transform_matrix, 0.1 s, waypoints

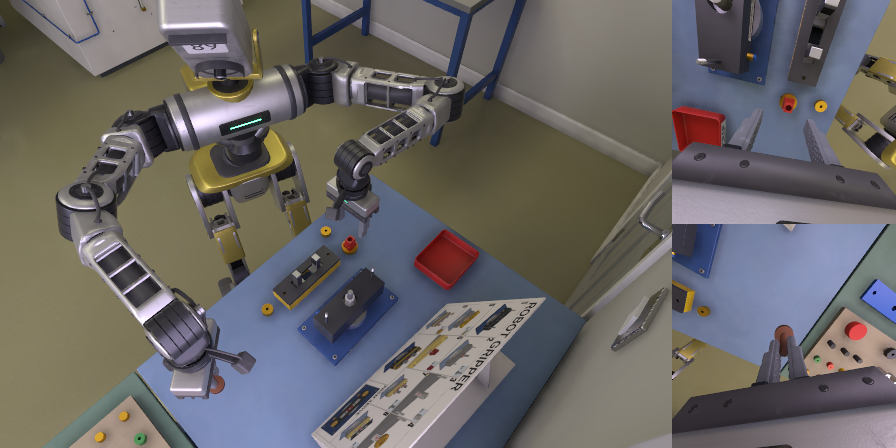R 588 -245 193, 0 0 -100, 90 -44 0, 11. L 371 140 137, 1 0 -100, -93 -36 -1, 58. Base. Camera 887 -154 965, -52 26 -81, 44 90 0
right matrix: 0.444 0.896 0.002 0.588 0.896 -0.444 -0.003 -0.245 -0.002 0.003 -1.000 0.193; gripper: 0.011
left matrix: 0.355 -0.935 0.009 0.371 -0.935 -0.355 0.001 0.140 0.002 -0.009 -1.000 0.137; gripper: 0.058
base: 0.000 0.000 0.000

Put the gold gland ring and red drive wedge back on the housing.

right matrix: 0.444 0.896 0.001 0.588 0.896 -0.444 0.004 -0.244 0.004 -0.001 -1.000 0.194; gripper: 0.006
left matrix: 0.359 -0.933 -0.001 0.356 -0.933 -0.359 0.000 0.147 0.000 0.001 -1.000 0.077
